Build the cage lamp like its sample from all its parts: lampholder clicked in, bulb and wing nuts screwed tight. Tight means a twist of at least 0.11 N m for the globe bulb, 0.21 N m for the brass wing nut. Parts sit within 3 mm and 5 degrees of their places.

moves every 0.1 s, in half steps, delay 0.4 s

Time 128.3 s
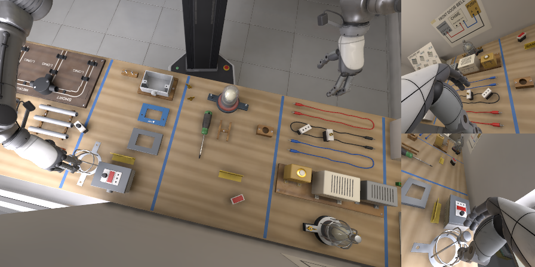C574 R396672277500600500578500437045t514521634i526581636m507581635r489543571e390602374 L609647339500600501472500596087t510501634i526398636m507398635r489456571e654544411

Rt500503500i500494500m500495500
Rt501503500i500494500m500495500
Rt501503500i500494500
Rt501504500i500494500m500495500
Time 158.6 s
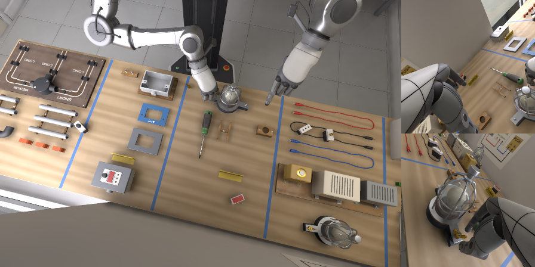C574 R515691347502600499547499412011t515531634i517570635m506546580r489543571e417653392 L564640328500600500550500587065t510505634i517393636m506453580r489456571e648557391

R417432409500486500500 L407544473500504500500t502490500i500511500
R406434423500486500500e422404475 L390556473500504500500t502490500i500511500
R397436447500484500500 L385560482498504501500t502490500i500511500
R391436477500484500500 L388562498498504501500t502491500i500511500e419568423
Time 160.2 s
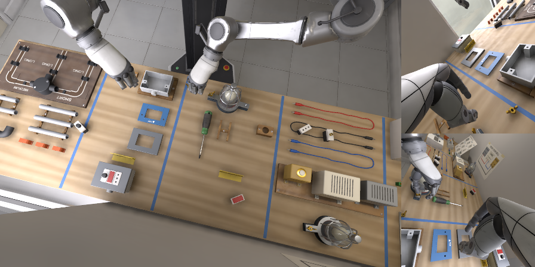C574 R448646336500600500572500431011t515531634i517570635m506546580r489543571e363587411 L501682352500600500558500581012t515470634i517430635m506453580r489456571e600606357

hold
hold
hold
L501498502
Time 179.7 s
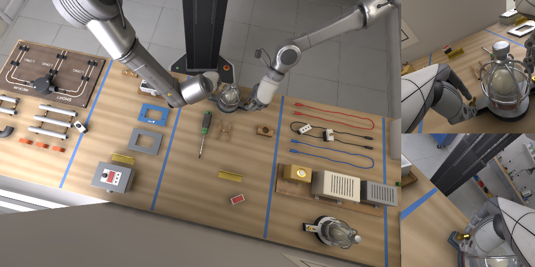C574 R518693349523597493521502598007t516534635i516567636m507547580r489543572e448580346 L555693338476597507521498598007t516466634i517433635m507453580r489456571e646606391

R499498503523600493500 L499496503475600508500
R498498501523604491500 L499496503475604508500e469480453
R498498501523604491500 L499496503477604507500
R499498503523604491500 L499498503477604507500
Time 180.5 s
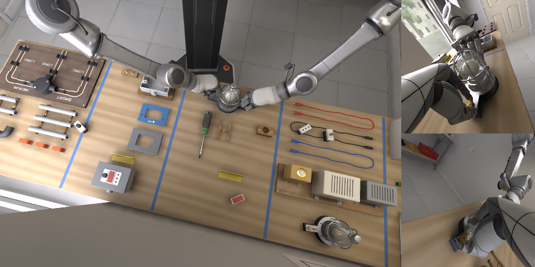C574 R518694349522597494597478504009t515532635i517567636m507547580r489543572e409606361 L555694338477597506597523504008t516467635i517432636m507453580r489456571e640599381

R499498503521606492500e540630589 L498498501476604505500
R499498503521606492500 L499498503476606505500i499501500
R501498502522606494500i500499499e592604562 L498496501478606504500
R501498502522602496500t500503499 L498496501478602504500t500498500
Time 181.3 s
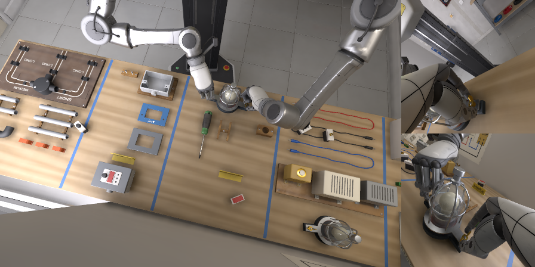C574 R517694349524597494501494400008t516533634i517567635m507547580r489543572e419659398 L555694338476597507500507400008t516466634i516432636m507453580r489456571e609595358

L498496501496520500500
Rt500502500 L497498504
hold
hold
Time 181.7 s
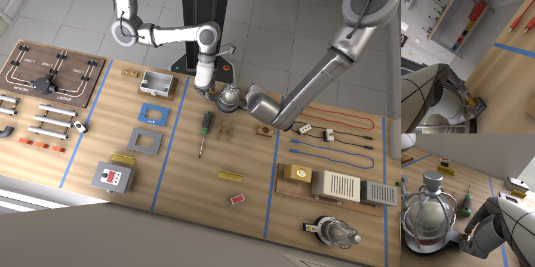C574 R517694349524597494455505411007t516534634i517567636m507547580r489543572e437668405 L555694338476597507455496411007t516466634i516433636m507453580r489456571e601590354

R498496501494480501500e469488482 L499494503505478497500
R498492501488456503500 L497492504510454497500
R498488501485432505500 L497490504516432497500
R498486501480414505500t500501500e393436453 L499486503520416495500
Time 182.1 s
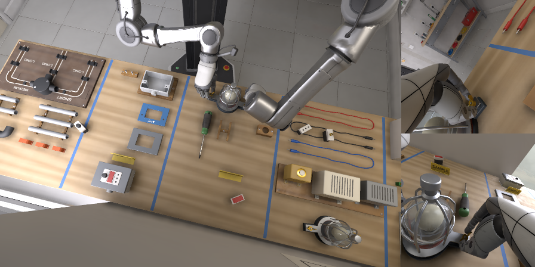C574 R517694349523597493453505412007t516534634i517567636m507547580r489543572e438668405 L555694338477597507452495412007t516466634i516433636m507453580r489456571e601589354

R499486503478404504500t500499500e385414444 L502486504522404494500
R497486504479406503500e399410446 L501486502522408494500t500501500
R497490504487444502500e441442469 L501492502513446498500
R496496502497482499500e480478490 L501496502
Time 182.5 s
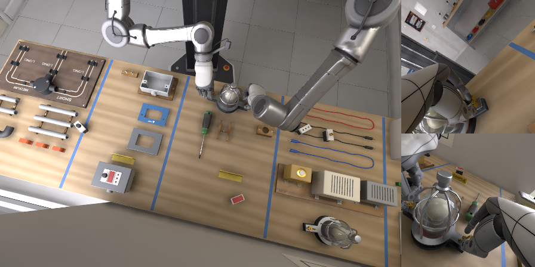C574 R518692349522597493499493400005t516536634i517567636m507547580r489543572e421659398 L555692338477597507499507400005t516465634i517433636m507453580r489456571e608593357

L501498502500498500500
hold
R499498503 L499498503
hold
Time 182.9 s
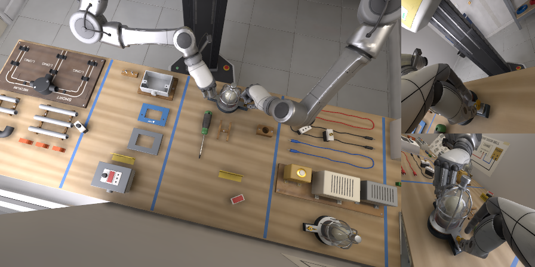C574 R517691349523597493541484410007t516534634i517567636m507547580r489543572e408647391 L555691338477597507540516410006t516465634i517433636m507453580r489456571e617595362

hold
R499498503498498501500 L501498502500498500500
R499498503496490502500 L501498502502490499500
R501494502490458503500 L499494503510456497500
R501490502480420505500e454404440 L499488503518420496500
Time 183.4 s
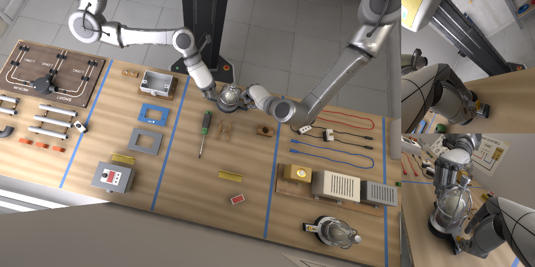C574 R517691349523597493541484410007t516534634i517567636m507547580r489543572e408647391 L555691338477597507540516410006t516466634i517433636m507453580r489456571e617595362

R499490503477400507500 L501490502523400493500
R499494503477396507500 L501496502524396495500
R498496501478396506500 L501496502524396495500
R498496501478396506500 L502496504523396493500
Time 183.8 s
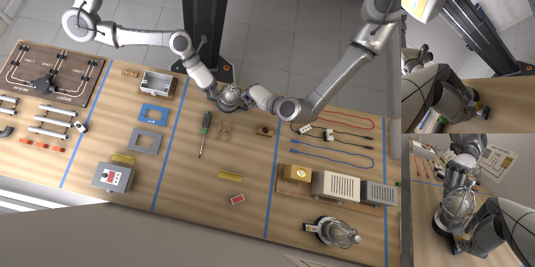C574 R518690349523597492567479429007t516534634i517567636m507547580r489543572e402637385 L555690338477597507567521429006t516466634i517433636m507453580r489456571e625596367

R497496499477396507500 L501498502522396494500
R496496497477396509500e629354407 L501498502522396494500
R496496497477396509500 L501498502522394494500
R494500501478396510500e648408449 L499500503522396494500
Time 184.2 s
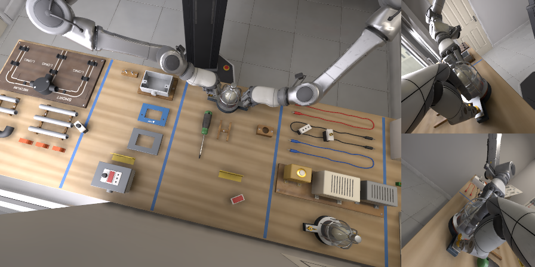C574 R518690350523597492597477501007t516534634i517567636m507547580r489543572e405607364 L555689338478597508598522500006t516466634i517433636m507453580r489456571e640595380

R496504500478400510500 L498504505522402494500
R498508501478408510500e619470481 L498510505521410492500
R497514504484426508500e581502492 L497514504517426494500
R496516502489448505500i500501500e549520496 L496514502511448495500
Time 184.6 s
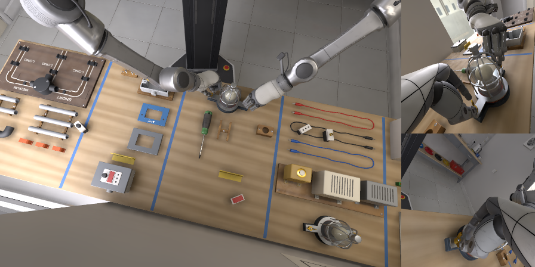C574 R518690349524597492568488572007t516534634i517567636m507547580r489543572e432582348 L555690338477597507569511572006t516466634i517433636m507453580r489456571e647596389

R496518500497488504500e509530500 L496512502501488497500
R498514501507530501500e470534503 L496510502491530500500
R499506503516564497500e437532508 L498504501482564504500
R500502504519584493500 L496500502478584506500
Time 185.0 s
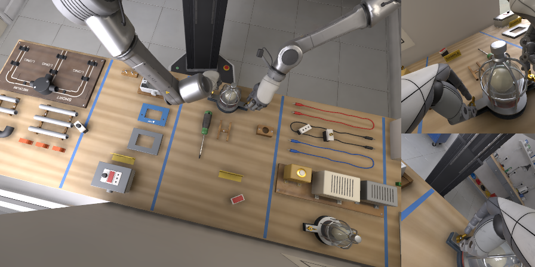C574 R518692349524597493520502598007t516534634i517567635m507547580r489543572e449579346 L555692338476597508521497598006t516466634i517433636m507453580r489456571e646603389

R497500504521594492500 L499498503477596507500
R496500502523600491500 L499498503477602507500
R498498501524604491500 L499498503477604509500i500500499
R499498503524606491500i499500500 L498496501477604509500
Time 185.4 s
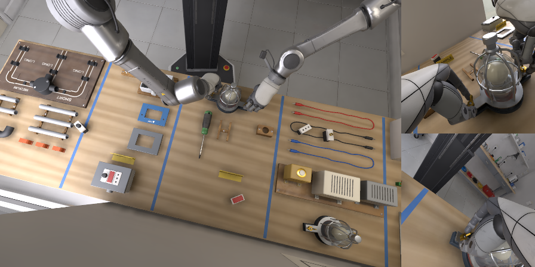C574 R518694349522597493557492582007t516534634i517567635m507547581r489543572e437585348 L555694338477597506558508581007t516466634i516433636m507453580r489456571e647602390

R497498504523604491500 L498496501477604507500
R497498504523604491500t500501500 L499496503477604507500i500501500
R497500504523604491500 L499496503477604507500
R497500504521606492500t500502500i500499500e488652614 L499498503477606507500
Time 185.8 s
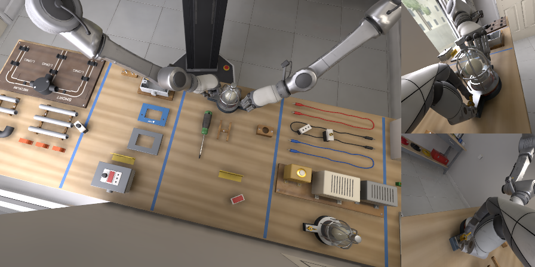C574 R518694349522597494596479516008t516533634i517567636m507547580r489543572e412602359 L555694338477597506596522516007t516466634i516432635m507452580r489456571e642600383

R499498503521606492500 L499498503477606507500
R500498500521606492500 L498498501476604505500
R501498502522606494500e578612571 L498496501476604505500
R499498503522604494500 L498496501478604504500i500501500
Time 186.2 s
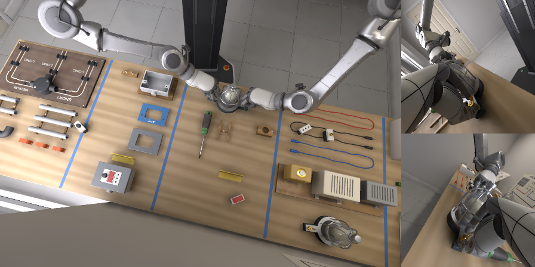C574 R517694349523597495578479441008t516533634i516568636m507547580r489543572e401633382 L555694338476597506577523441008t516467634i516432635m507453580r489456571e628601370

R501498502520598495500e611582551 L498496501478600504500
R501498502520592495500i500499499 L496496502478592504500
R502498504516574497500e601546529 L496496502481574502500
R502498504511556499500 L496496502487554502500t500498500
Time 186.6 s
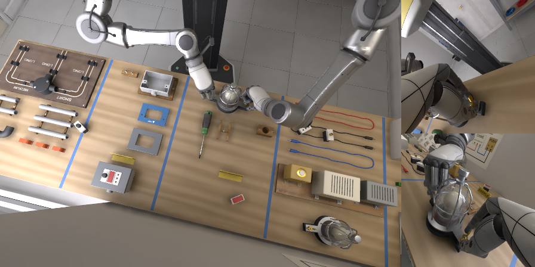C574 R517694349524597494512491401008t516534635i517567636m507547580r489543572e416657398 L555694338476597506512510401008t516467634i516433635m507453580r489456571e612598360

R501498502505532502500 L496496502494532501500
Rt501502499
hold
R499496503500500500500
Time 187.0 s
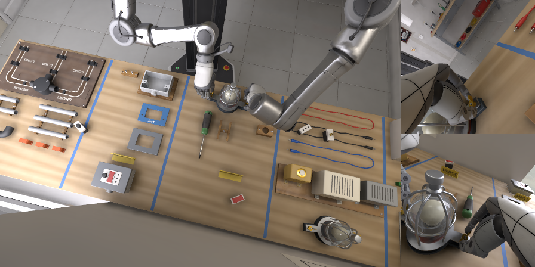C574 R517694349524597493457504410008t516534635i517567635m507547581r489543572e436668406 L555694338476597506458496409007t516466634i516433636m507453580r489456571e604592355

hold
R499498503500498500500 L497498504500498500500
R501496502494482501500i499500501 L498494505504482498500
R501492502490460503500 L498492505509460496500
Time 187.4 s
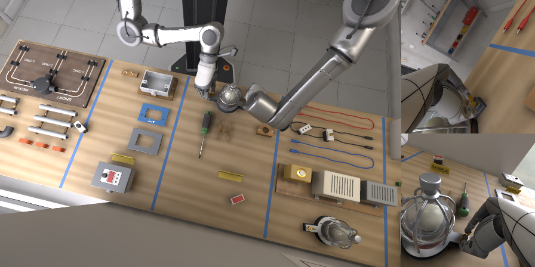C574 R517694349523597493453505412007t516534634i517567635m507547581r489543572e439668406 L555694338476597507453495412007t516466635i516433636m507453580r489456571e603591355

R499488503485434505500e413458462 L499490503515436495500
R498486501480416505500i500500499e389436449 L499488503520416495500t500499499
R498486501478404504500t500499500i500500499e383420445 L499486503522404494500
R499486503476398505500t500499501e389406440 L500484500523398493500t500501500
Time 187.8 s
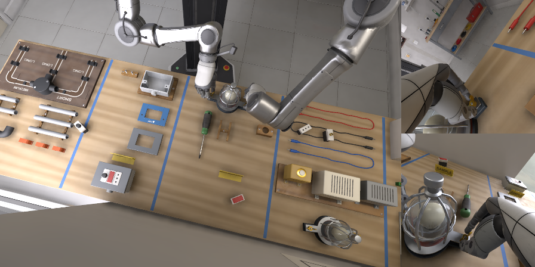C574 R518694349523597493466501406007t516535634i516567636m507547581r489543572e434667405 L555694338477597507467499406007t516466635i517433636m507453580r489456571e605593355

R497484504477396507500e404390433 L503484501524398495500
R497484504478396506500e424376425 L503486501524396495500
R499488503478396504500e451366417 L502492504524396495500e578502556
R498494501478396504500 L502496504522396496500
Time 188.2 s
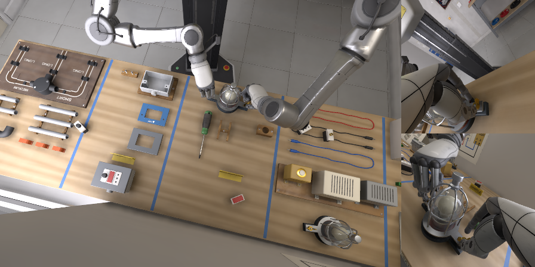C574 R518691349522597492534485407006t516535634i517567635m507547581r489543572e411651393 L555691338478597507534514407006t516465634i517433636m507453580r489456571e617597362

R498496501478396506500 L501498502522396494500
R497496499478396506500 L501498502523396493500
R496496497477396507500 L501498502522396494500
R496496497477396507500 L501498502522396494500
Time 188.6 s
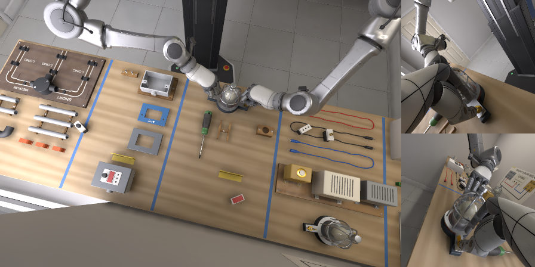C574 R518689350523597492589476462007t516534635i517567635m507547581r489543572e400624376 L555689338478597508589524462007t516466634i517433636m507453580r489456571e633597374

R496496497477396509500e647376427 L502498504522396494500
R496498497477396511500 L500500504522396494500
R495506498478402510500 L497504504521402492500
R497510499480410510500e616476482 L499508503519410493500
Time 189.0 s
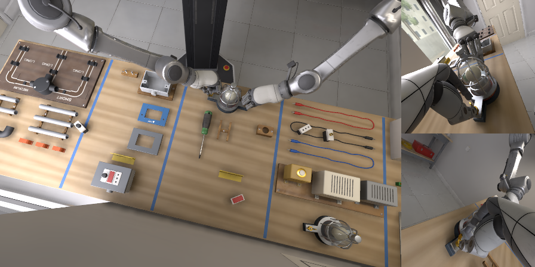C574 R518689350524597492590481540007t516534635i517567635m507547581r489543572e418591354 L555689338477597508590518539007t516466634i517433636m507453580r489456571e645596385

R498514501484426508500e581504492 L497514504514426493500
R498516501487446506500e549524496 L497514504510448493500
R498514501497488504500e503534501 L497512504501488497500
R498510501507530501500e462538505 L496510502492530502500
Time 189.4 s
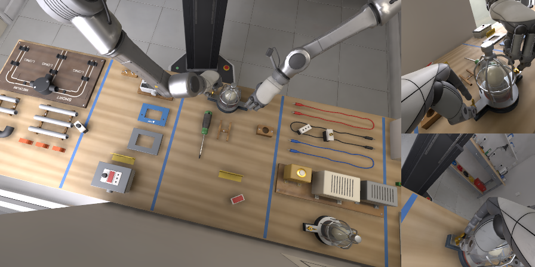C574 R518691350524597493541497591006t516535635i517567635m507547581r489543572e444577346 L555691338476597508540503591007t516466634i517433636m507453580r489456571e647598389

R496506502515564495500i500500501e431538509 L496506502484564503500
R499502503519584493500 L496500502478584506500
R499500503523596491500t500500499 L496498502477596507500i500499500
R498500501524602491500 L499496503477602507500
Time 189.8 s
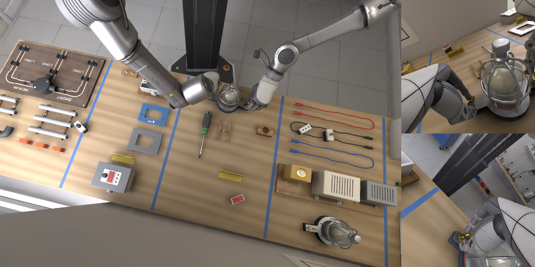C574 R518694349523597493530500595007t516534635i517567635m507547581r489543572e445583346 L555694338476597507530500595007t516466634i517433636m507453580r489456571e646602388

R496500502524604491500t500501499 L499496503477604507500
R497498504523604491500 L499498503477604509500i500501500
R497498504523604491500 L499498503477604509500
R497500504523604491500 L499498503477604507500
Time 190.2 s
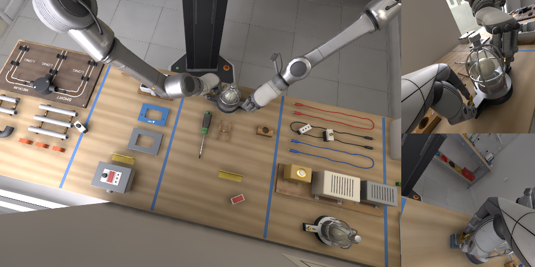C574 R518694349523597494583484553008t516533634i517567636m507547581r489543572e424592352 L555694338477597506583516553007t516466634i516432636m507453580r489456571e646601388

R497500504523604491500i500500499 L497498504477602507500i500502499
R497498504523606491500t501502500e488644605 L497498504477602507500
R497498504523606491500 L498498501476604505500
R499498503521606492500t500502500e551620580 L498498501476604505500
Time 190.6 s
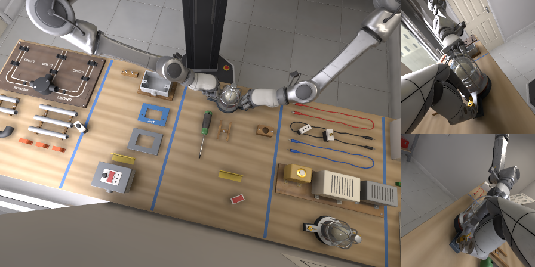C574 R518694349523597494594477477008t516533634i517567636m507547580r489543572e403617369 L555694338477597506594524476008t516466634i516432636m507453580r489456571e636602378

R501498502522606494500 L498498501476604505500i500501500
R502498504522604494500t500502500 L498498501476604505500
R500500504522598496500i499500500e610584549 L498498501478598504500t500499500
R502498504521592497500 L496498502479590503500
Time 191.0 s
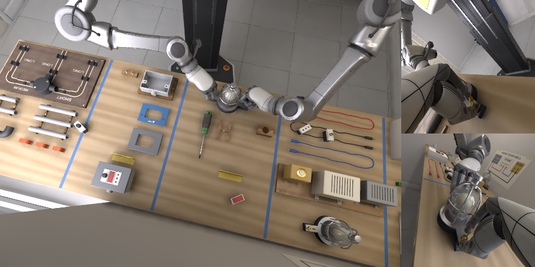C574 R517694349524597494548483414008t516534634i517567635m507547581r489543572e406645389 L555694338476597506548518414007t516467634i517433635m507453580r489456571e620602365

R502498504516574497500 L496498502481574502500
R502498504513554498500e576528519 L496496500486556502500t500498499
R502498504507532501500 L495496503492532502500i500499500
Li500499500
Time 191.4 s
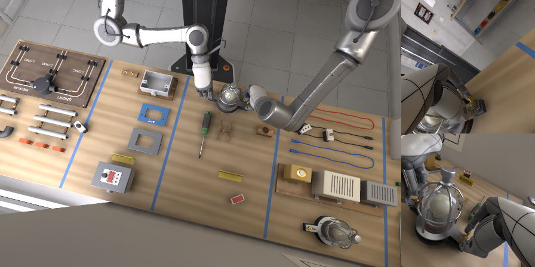C574 R517694349524597494477499403008t516534635i517567635m507547581r489543572e428663401 L555694338476597507477502403008t516467635i517433635m507453580r489456571e607596357

hold
hold
R498496501494478501500 L496494502505478497500
R498492501488454503500i499499500 L496492502512454497500
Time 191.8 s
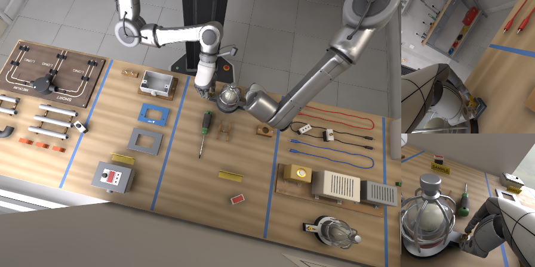C574 R517694349523597494453506412007t516534634i516568635m507547581r489543572e438668405 L555694338477597507453495412007t516466634i517433635m507453580r489456571e604593355

R498488501483432506500i500499500e412456460 L496490502515432495500
R498486501480416505500t500500499e394434449 L499488503520416495500
R499486503478404506500t500499500e387416445 L500486500522404494500t500500501
R499486503476398505500e395402442 L501486502523398493500
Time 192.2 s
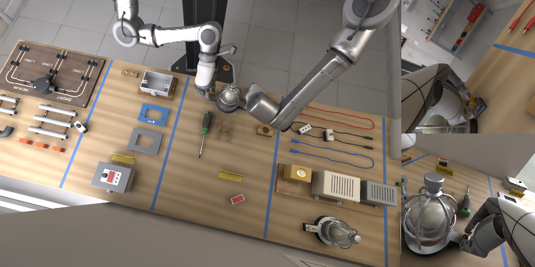C574 R517694349523597493468501405006t516535634i516567635m507547581r489543572e432665403 L555693338477597507468499405006t516466634i517433635m507453580r489456571e605595356

R499486503476396505500e408390438 L501486502524398495500t500501500
R497486504478394506500e429378430 L501488502524396495500
R497490504478394506500e457368419 L501492502523396493500e576502557
R499494503478396504500e488358406 L502496504522396494500e573498560
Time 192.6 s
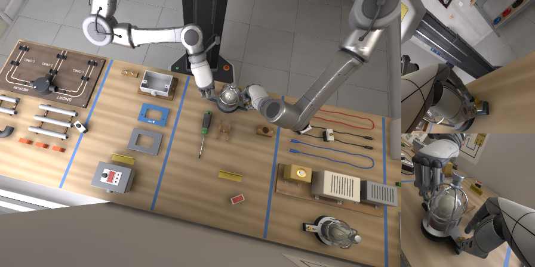C574 R518691349522597492535484408007t516534634i517567635m507547580r489543572e410649391 L554691338478597507536515408006t516466634i517433635m507453580r489456571e617599363

R498496501478396506500 L502498504522396496500
R498496501478396506500 L501498502522396496500
R497496499478396506500 L502498504523396493500
R496496497477396509500 L500498504523396493500
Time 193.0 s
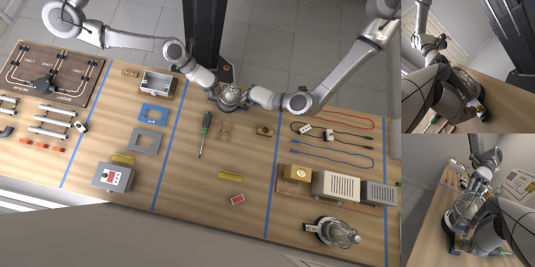C574 R518690350523597492590476463007t516534634i517567635m507547580r489543572e401622374 L554689338478597508590523463007t516466634i517433635m507453580r489456571e634599375

R496496495476396509500 L499498503522396494500
R497500499477396509500 L499500503521396492500
R496506500478402510500 L498506505521402492500
R496510500480410510500e612474484 L498510505519412493500
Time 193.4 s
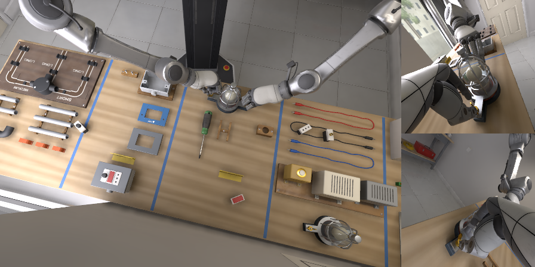C574 R518690350524597492589481541007t516534634i517567635m507547580r489543572e418591354 L555689338477597508589517541007t516466634i517433635m507453580r489456571e645597386

R498512501484428508500e580506491 L498514505514428493500
R499514503490452507500i500501500e546518498 L497514504510452493500
R498516501499492503500e505526502 L495512503501494497500
R498514501508534498500e464536504 L494510501489534501500
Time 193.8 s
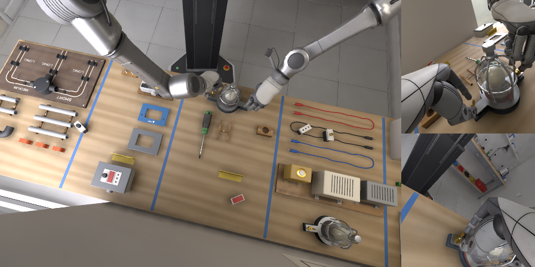C574 R518691349524597492539497592007t516534634i517567635m507547580r489543572e444578346 L555691338476597508539502592007t516466634i517433635m507453580r489456571e646597387

R498506501515566495500 L498504501482566504500
R497500504520584495500 L499500503478586506500
R499498503523596493500 L499496503477596507500
R499498503523602491500 L500498504477602507500i500501500
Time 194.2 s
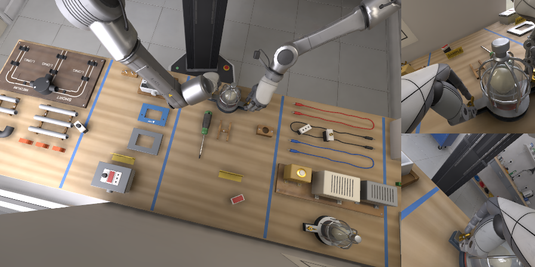C574 R518694349523597493532499595008t516534634i517568635m507547581r489543572e445583346 L555694338477597507531501595007t516466634i517433635m507453580r489456571e644600386

R499498503522604490500i499499500 L499500503477604507500
R499498503523604489500 L499498503476606509500t500499501
R496498502524604491500 L501498502476606509500
R496500502523604491500 L500498500477604507500t500498500i500502500
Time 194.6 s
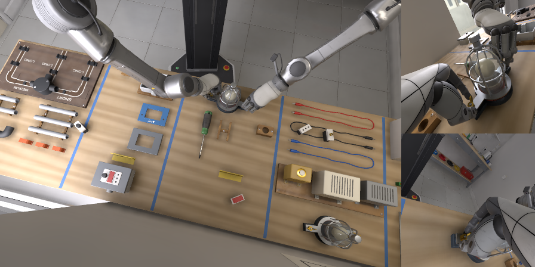C574 R518694349522597493584484551008t516534634i517568635m507547581r489543572e423593352 L555694338477597507584516552008t516467634i517432636m507452580r489456571e645601388

R499500503523604491500 L498498501477604507500
R497500504523604491500t500502499 L498498501477604507500
R499500503521606492500e527634598 L498498501476606505500t500498500
R499498503522606494500 L498498501476606505500m500500501
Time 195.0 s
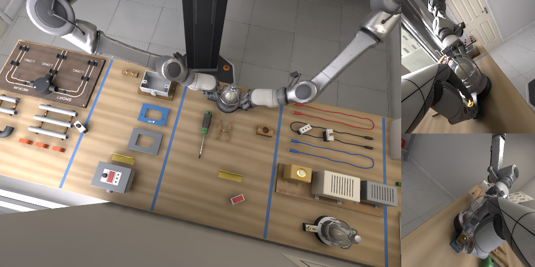C574 R518694349523597494594477474008t516533635i516567636m507547580r489543572e403618370 L555694338477597506594524475008t516466635i517432636m507453580r489456571e636604378

R501496502522606494500t500502500i500499500 L498498501476606505500i500501499
R501498502522604494500e602600560 L496498502476604505500t500498499
R501498502520598495500 L496496502478598504500
R502498504518590496500e613562541 L496496502479590503500i500499500
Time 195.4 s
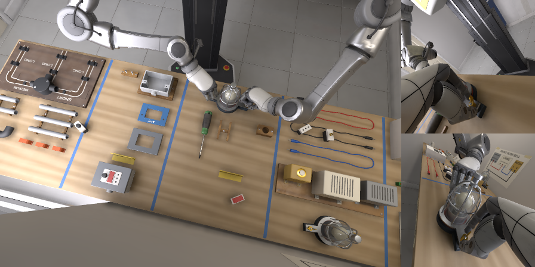C574 R517694349523597494546484413008t516533634i516567636m507547580r489543572e407646391 L555694338476597506546517413007t516466635i517433636m507453580r489456571e620603366

R502498504516572497500t501503500 L496496502484574503500
R502496504511552499500 L497496504487554502500
R501498502504530500500 L497496504492530502500
R501498502t501502499i500500499
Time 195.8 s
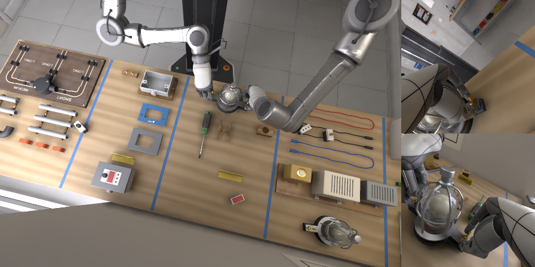C574 R517695349524597494476500403008t516533635i517567636m507547580r489543572e428664403 L555695338476597507476501403006t516466634i517434635m507453581r489456571e607598358

R501498502500502500500
Lt500499500
R499496503498496501500 L499498503502498499500
R501494502495478503500e471488481 L499496503505480497500
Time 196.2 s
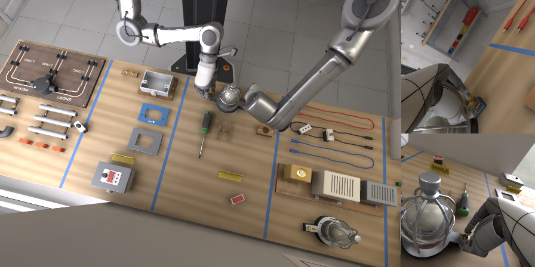C574 R517694349523597493452505412007t516534635i517567636m507547580r489543572e438668407 L555694338476597507453495412006t516466634i517433635m507453581r489456571e604595356

R501492502490456503500 L499492503509456496500t500500499
R498488501484434503500i500500501e413458462 L499488503515432495500
R499486503480416505500e393438452 L499486503520416495500t500501500
R499486503477404507500t500499500e386420443 L501486502522404494500
